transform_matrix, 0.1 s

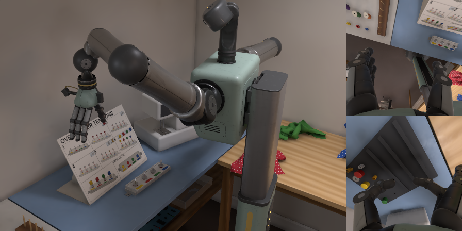R 184 -754 101, 0 0 -100, -71 70 0, 35, tips 0 -28 129, 23 102 129, 0 25 131, -23 103 129. L 410 338 428, 0 0 -100, 0 -100 0, 126, tips 0 76 145, 23 -74 147, 0 -74 147, -23 -74 147. Base. Camera -312 1330 1047, 35 -83 -43, -92 -40 2
right matrix: -0.701 -0.713 0.004 0.184 -0.713 0.701 0.003 -0.754 -0.005 -0.001 -1.000 0.101; gripper: 0.035; thumb: 0.000 -0.028 0.129; index: 0.023 0.102 0.129; middle: 0.000 0.025 0.131; ring: -0.023 0.103 0.129
left matrix: 1.000 0.000 -0.002 0.410 0.000 -1.000 0.001 0.338 -0.002 -0.001 -1.000 0.428; gripper: 0.126; thumb: 0.000 0.076 0.145; index: 0.023 -0.074 0.147; middle: 0.000 -0.074 0.147; ring: -0.023 -0.074 0.147
base: 0.000 0.000 0.000

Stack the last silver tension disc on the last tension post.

right matrix: -0.702 -0.712 0.003 0.177 -0.712 0.702 -0.007 -0.801 0.003 -0.007 -1.000 0.092
left matrix: 1.000 0.001 -0.001 0.410 0.001 -1.000 0.000 0.338 -0.001 0.000 -1.000 0.428
